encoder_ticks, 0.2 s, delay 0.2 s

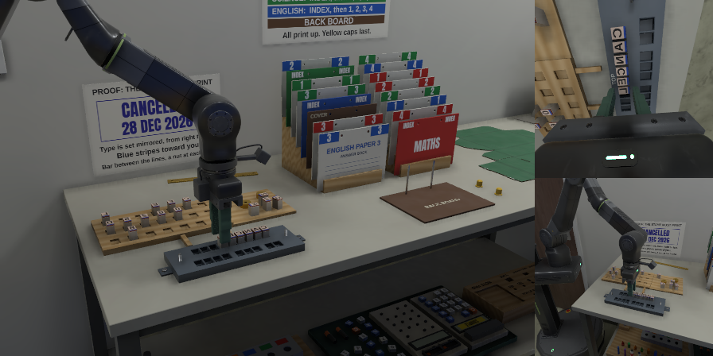R joints 34 52 74 0 55 -10, 502 -371 895, 0 0 -100, -40 -92 0, 31. Torso joints 481. Base. Camera -112 -1001 1343, 72 60 -36, 64 -77 0
2430,2635,2884,2049,2672,1931,31,481,0,0,2048

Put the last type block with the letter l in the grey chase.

2381,2557,2995,2049,2640,1979,31,481,0,0,2048
